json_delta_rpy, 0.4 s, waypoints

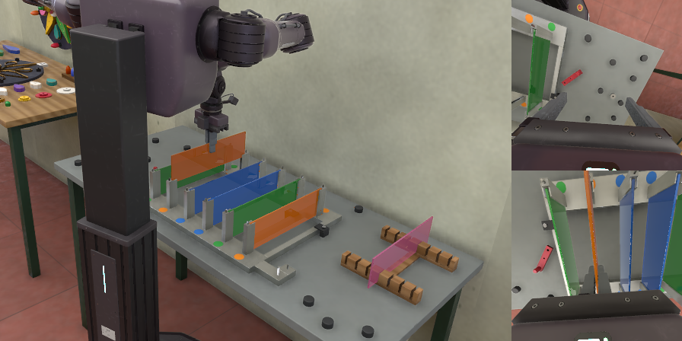R 376 45 174, 0 0 -100, -26 -97 0, 4. L 383 358 266, 0 0 -100, 3 100 0, 110. Base. Camera -997 -835 891, 80 42 -44, 48 -87 6

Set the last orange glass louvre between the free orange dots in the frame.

{"right": {"position": {"x": 0.0, "y": 0.4, "z": -60.9}, "rotation": {"roll": 0.1, "pitch": 0.0, "yaw": 0.0}, "grip": 0.00}, "left": {"position": {"x": 0.3, "y": -0.1, "z": -0.1}}, "base": {"forward": -0.1, "left": -0.1, "turn_left": 0.0}}
